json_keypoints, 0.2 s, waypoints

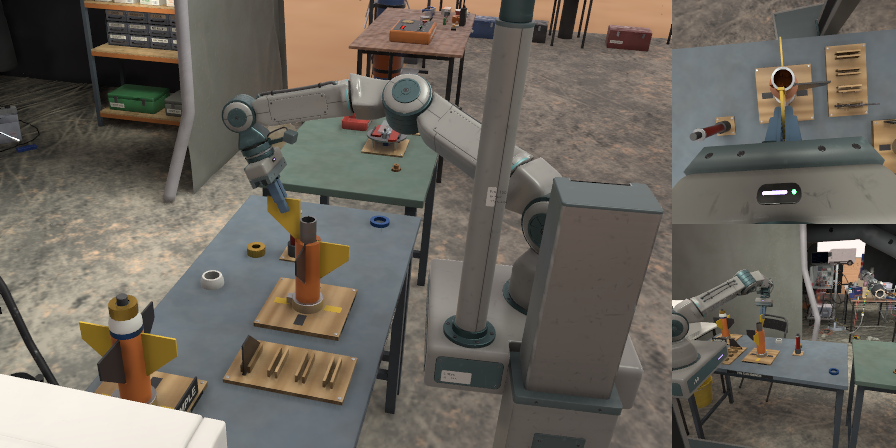R 265 549 1025, -6 -42 -91, -100 10 2, 3. Base. Camera -1035 264 1685, 88 11 -47, 14 -99 3
{"arm": {"points": [272.0, 598.9, 1134.0, 276.6, 547.6, 1025.0, 253.7, 549.8, 1025.4]}, "base": [0.0, 0.0, 0.000]}

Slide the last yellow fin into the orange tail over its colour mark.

{"arm": {"points": [269.6, 599.3, 1129.7, 274.5, 547.8, 1020.9, 254.6, 549.7, 1021.0]}}
